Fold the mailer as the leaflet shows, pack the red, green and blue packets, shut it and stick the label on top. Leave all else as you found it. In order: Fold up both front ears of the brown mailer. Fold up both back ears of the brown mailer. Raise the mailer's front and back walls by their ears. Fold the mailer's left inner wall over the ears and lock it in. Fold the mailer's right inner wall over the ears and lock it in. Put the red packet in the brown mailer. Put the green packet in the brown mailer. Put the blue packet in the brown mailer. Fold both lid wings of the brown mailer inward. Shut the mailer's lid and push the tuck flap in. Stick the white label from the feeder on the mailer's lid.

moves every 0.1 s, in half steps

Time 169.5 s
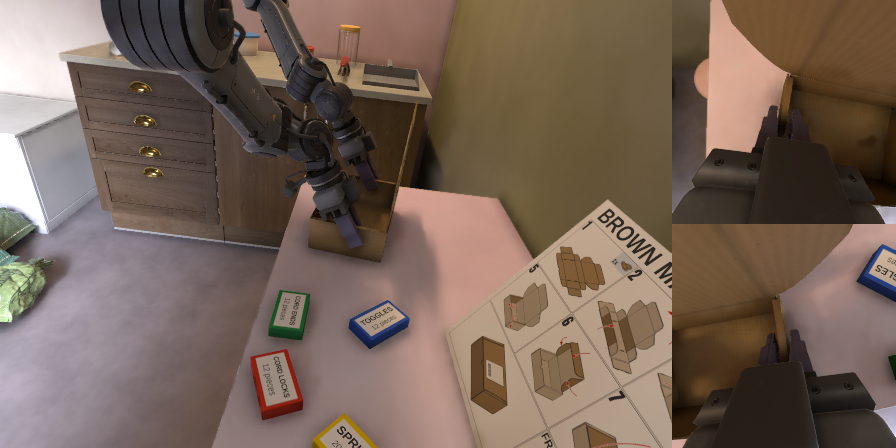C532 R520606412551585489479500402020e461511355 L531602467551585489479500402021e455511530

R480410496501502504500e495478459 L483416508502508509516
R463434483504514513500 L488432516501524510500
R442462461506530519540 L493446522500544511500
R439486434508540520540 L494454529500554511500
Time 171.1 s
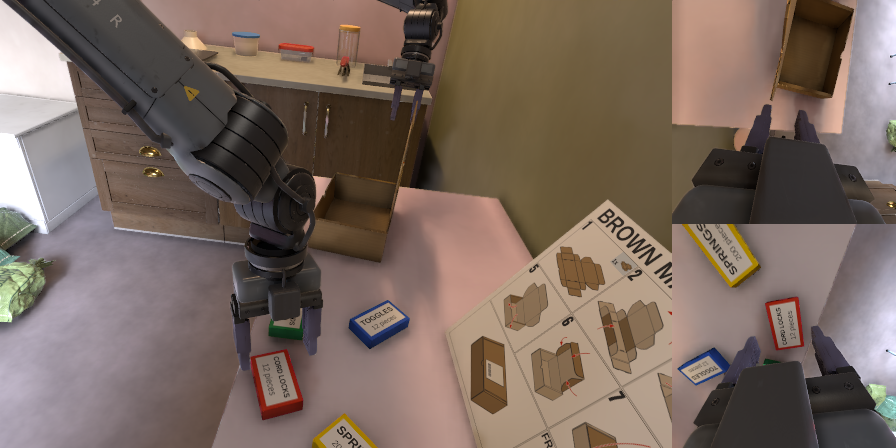C532 R490606335505599487406500466075e429484330 L546567482489589455402498519036e501495565

R498516486 L517496504499512499500e527490500
R496502498 L497502500
hold
hold
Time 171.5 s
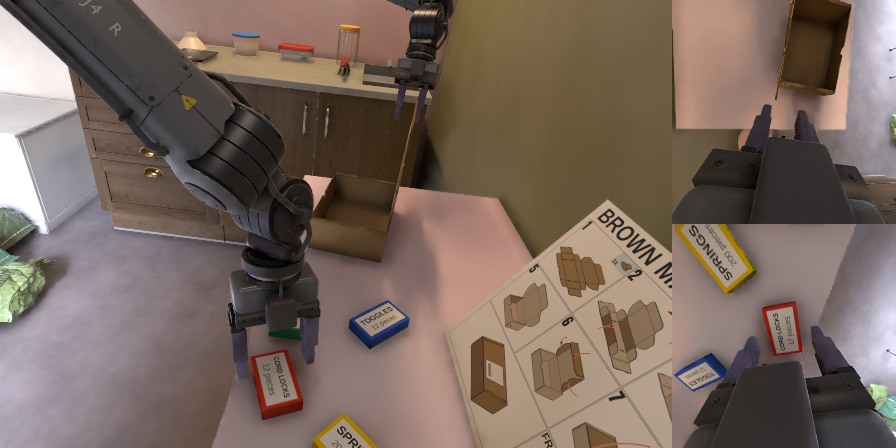C532 R490607335505599487406500466075e430485331 L547567482488588455402497521036e505494565

hold
hold
L500500497
hold
hold
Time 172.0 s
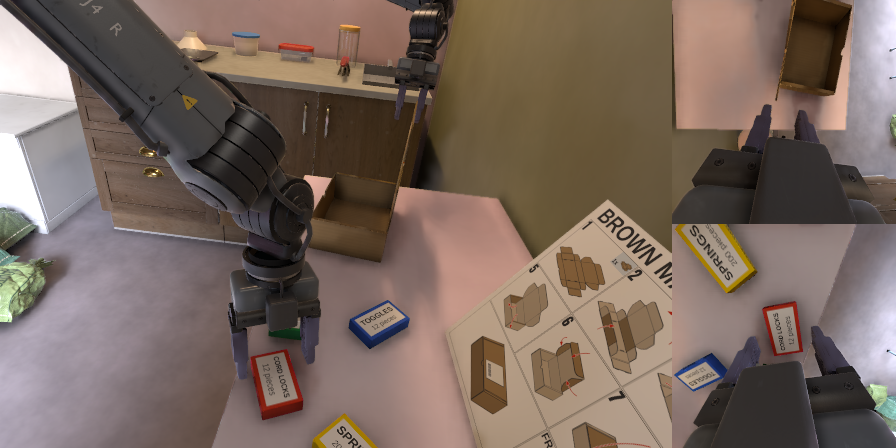C532 R490606335505599487406500466075e430485331 L547567482488588455402497521036e505494565

hold
R501526499
R502550496500500500472
R501548499
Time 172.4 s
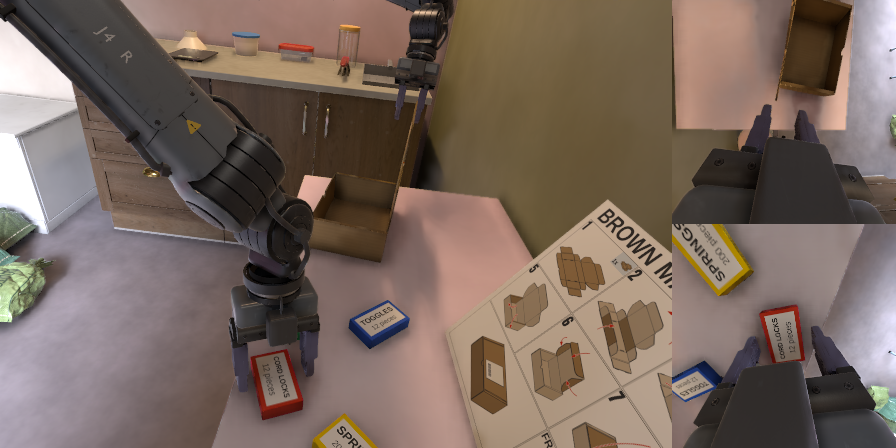C532 R490613334505599487406500466075e431489333 L547567482488588455402497521036e505494565

R500532500
R500516500
hold
R500500500
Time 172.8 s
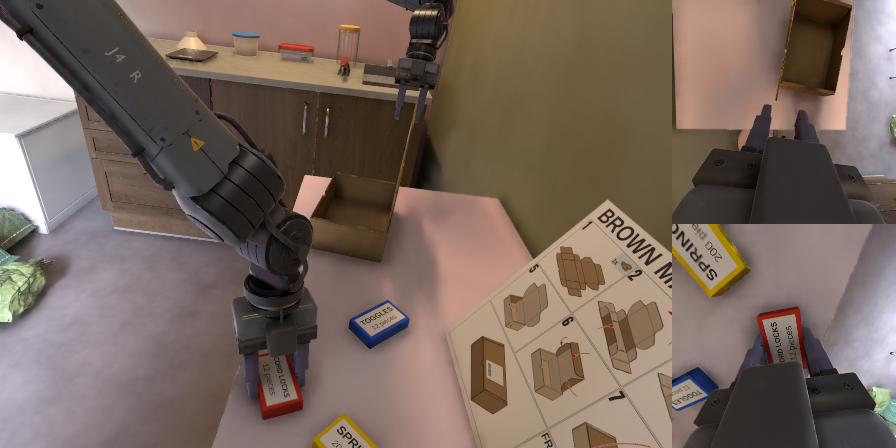C532 R490616334505599487406500466050e433491335 L547567482488588455402497521036e505494565

hold
hold
R500500500500500500496
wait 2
R501464501
R501432507500498500500
